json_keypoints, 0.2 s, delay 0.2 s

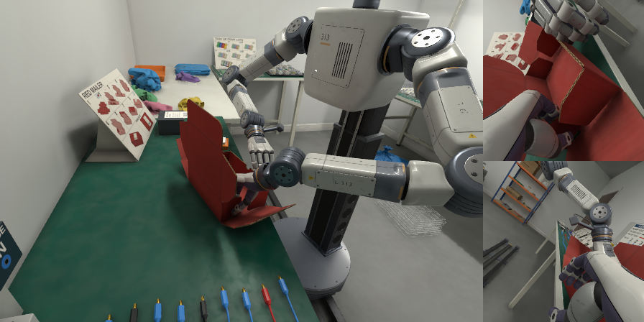R 347 26 34, 17 47 -86, 27 82 50, 44, tips 15 18 124, 21 76 125, 4 76 125, -12 77 122, -27 79 109. L 515 113 27, 43 1 -90, -3 100 0, 0, tips 16 -40 123, 21 -54 125, 4 -51 125, -12 -50 121, -26 -49 109. Base. Camera 773 556 496, -45 -73 -52, -87 49 6
{"right": {"points": [326.6, -30.7, 137.7, 337.8, 0.1, 18.0, 355.3, 52.2, 50.0], "thumb": [15.1, 17.6, 124.2], "index": [20.7, 76.3, 125.0], "middle": [4.3, 76.1, 125.0], "ring": [-12.3, 76.9, 121.7], "little": [-27.0, 78.9, 109.3]}, "left": {"points": [462.6, 111.8, 135.2, 514.5, 122.8, 27.1, 515.1, 102.8, 27.2], "thumb": [15.5, -40.5, 123.5], "index": [20.7, -54.2, 125.3], "middle": [4.2, -51.4, 124.6], "ring": [-11.8, -50.4, 120.8], "little": [-25.7, -48.8, 108.8]}, "base": [0.0, 0.0, 0.000]}

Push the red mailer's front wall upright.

{"right": {"points": [335.4, -30.1, 137.9, 346.1, 0.6, 18.0, 363.9, 52.8, 49.9], "thumb": [15.2, 17.4, 124.2], "middle": [4.3, 75.8, 124.7], "ring": [-12.3, 76.4, 121.7], "little": [-27.7, 79.0, 109.4]}, "left": {"points": [437.5, 105.6, 110.7, 511.8, 126.4, 18.2, 513.9, 106.5, 17.5], "thumb": [17.6, -55.4, 118.2], "index": [20.1, -42.8, 120.2], "middle": [4.5, -46.2, 122.4], "ring": [-11.8, -50.3, 120.7], "little": [-27.7, -48.5, 108.9]}, "base": [0.2, 0.1, 0.000]}
